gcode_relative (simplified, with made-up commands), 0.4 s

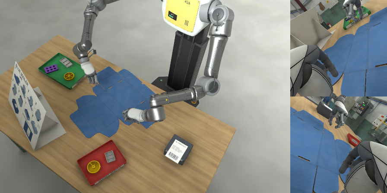R 658 -239 843, 10 25 -96, 37 89 28, 25, tips 15 21 123, 17 78 124, 6 47 80, -11 44 72. L 705 121 842, 9 -24 -97, -37 89 -26, 25, tips 15 -21 123, 17 -78 124, 7 -47 80, -10 -43 71. Base. Camera 1223 614 2052, -47 -36 -81, -65 76 4

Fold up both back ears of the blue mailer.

T1 G91 G1 X-1.0 Y0.1 Z0.5 A0.0 B0.0 C0.0 S26.9
T1 M100 (thumb) -1.5 -4.7 0.3
T1 M100 (index) 0.1 -2.7 -0.1
T1 M100 (middle) 1.0 0.0 0.1
T1 M100 (ring) 1.0 0.0 0.1
T2 G91 G1 X0.7 Y0.1 Z0.4 A-0.5 B-0.3 C-0.1 S19.8
T2 M100 (thumb) -1.5 5.7 0.8
T2 M100 (index) 0.3 2.6 0.2
T2 M100 (middle) -0.1 -1.2 0.0
T2 M100 (ring) -1.0 0.0 0.1
